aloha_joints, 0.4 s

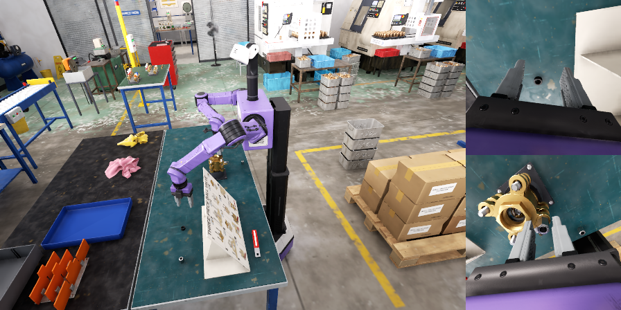R joints 89 12 87 123 -59 -106 -16, 265 47 157, 0 0 -100, -32 -95 0, 29. L joints 144 52 4 104 -47 -59 108, 460 420 100, -1 0 -100, -96 27 1, 57. Torso joints 819. Base. Camera 236 1339 982, -3 -83 -55, -100 8 -6
[2.511, 0.909, 0.076, 1.807, -0.815, -1.032, 1.885, 0.60, 1.561, 0.202, 1.520, 2.148, -1.022, -1.852, -0.278, 0.31, 0.819, 0.000, 0.000, 0.000]

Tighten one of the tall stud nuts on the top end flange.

[2.516, 0.909, 0.075, 1.808, -0.812, -1.035, 1.885, 0.60, 1.559, 0.202, 1.524, 2.147, -1.020, -1.859, -0.309, 0.00, 0.818, 0.000, 0.000, 0.000]
